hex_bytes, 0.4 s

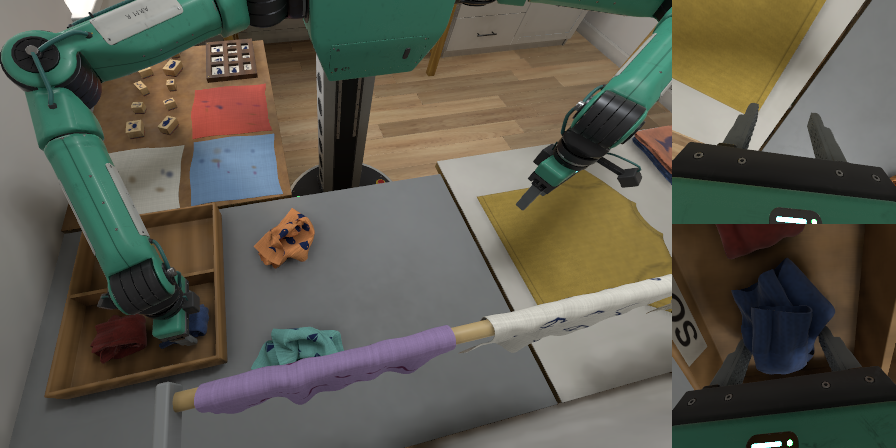R -293 691 178, -1 100 0, -24 0 97, 79. L 446 537 409, 0 100 1, -83 0 -56, 60. Base. Camera 719, 2 85 52, 100 -3 0

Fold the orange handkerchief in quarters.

7FF8077DF8038168010E2800800800800800800754800800800
